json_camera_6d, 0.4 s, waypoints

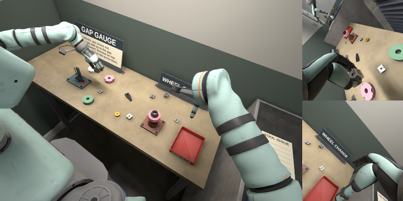R 162 18 533, -8 63 78, 56 -62 56, 81, tips 13 -10 103, 18 89 104, 3 90 105. L -284 -164 813, 1 50 87, -87 -43 26, 19, tips 13 -24 104, 18 -55 105, 3 -56 105. Base. Camera 1507, 8 -63 -78
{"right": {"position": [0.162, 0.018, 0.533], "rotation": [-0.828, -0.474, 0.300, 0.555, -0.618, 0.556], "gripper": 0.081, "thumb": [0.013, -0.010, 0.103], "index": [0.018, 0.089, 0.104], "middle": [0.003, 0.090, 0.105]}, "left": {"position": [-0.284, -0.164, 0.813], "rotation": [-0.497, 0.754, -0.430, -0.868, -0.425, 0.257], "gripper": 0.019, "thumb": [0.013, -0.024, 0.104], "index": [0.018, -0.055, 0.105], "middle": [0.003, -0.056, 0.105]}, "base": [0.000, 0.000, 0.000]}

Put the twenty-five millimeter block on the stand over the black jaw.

{"right": {"position": [0.161, 0.017, 0.533], "rotation": [-0.828, -0.474, 0.300, 0.556, -0.619, 0.556], "gripper": 0.081, "thumb": [0.013, -0.010, 0.103], "index": [0.018, 0.089, 0.104], "middle": [0.003, 0.090, 0.105]}, "left": {"position": [-0.422, -0.193, 0.832], "rotation": [-0.511, 0.744, -0.430, -0.859, -0.436, 0.267], "gripper": 0.005, "thumb": [0.014, -0.038, 0.100], "index": [0.017, -0.044, 0.102], "middle": [0.003, -0.052, 0.104]}, "base": [0.000, 0.000, 0.000]}
